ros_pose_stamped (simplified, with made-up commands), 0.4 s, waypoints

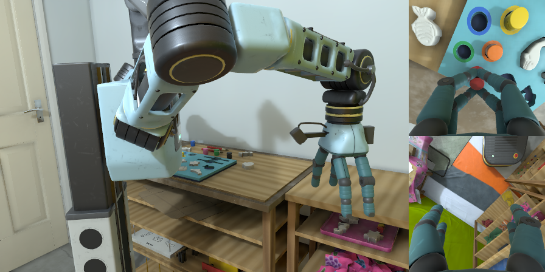R 412 -292 213, 0 0 -100, 0 100 0, 112, tips 19 -66 131, 19 66 131, -19 66 131, -19 -66 131. L -1 720 61, 0 0 -100, -18 -98 0, 0, tips 19 6 131, 19 -5 131, -19 -6 131, -19 6 131. Base. Camera 153 -816 452, 3 97 -22, 100 -4 -4
right_pose: {position: {x: 0.4124, y: -0.2918, z: 0.2131}, orientation: {x: 0.000, y: -1.000, z: 0.000, w: 0.000}}
right_gripper: {position: 0.1117}
right_thumb: {thumb_x: 0.0186, thumb_y: -0.0659, thumb_z: 0.1311}
right_index: {index_x: 0.0186, index_y: 0.0657, index_z: 0.1312}
right_middle: {middle_x: -0.0186, middle_y: 0.0657, middle_z: 0.1312}
right_ring: {ring_x: -0.0186, ring_y: -0.0657, ring_z: 0.1312}
left_pose: {position: {x: -0.0008, y: 0.7199, z: 0.0613}, orientation: {x: -0.996, y: 0.091, z: -0.001, w: 0.000}}
left_gripper: {position: 0.0000}
left_thumb: {thumb_x: 0.0187, thumb_y: 0.0060, thumb_z: 0.1306}
left_index: {index_x: 0.0186, index_y: -0.0052, index_z: 0.1312}
left_middle: {middle_x: -0.0186, middle_y: -0.0058, middle_z: 0.1309}
left_ring: {ring_x: -0.0186, ring_y: 0.0056, ring_z: 0.1310}
base: {forward: 0.0000, left: 0.0000, turn_left: 0.000}

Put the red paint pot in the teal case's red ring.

right_pose: {position: {x: 0.4122, y: -0.2921, z: 0.2132}, orientation: {x: 0.000, y: -1.000, z: 0.001, w: 0.000}}
left_pose: {position: {x: -0.0008, y: 0.7200, z: 0.0595}, orientation: {x: -0.996, y: 0.090, z: 0.000, w: 0.002}}
left_thumb: {thumb_x: 0.0187, thumb_y: 0.0000, thumb_z: 0.1286}
left_index: {index_x: 0.0186, index_y: 0.0047, index_z: 0.1272}
left_middle: {middle_x: -0.0186, middle_y: 0.0032, middle_z: 0.1269}
left_ring: {ring_x: -0.0186, ring_y: -0.0034, ring_z: 0.1270}
base: {forward: -0.0001, left: -0.0002, turn_left: 0.000}
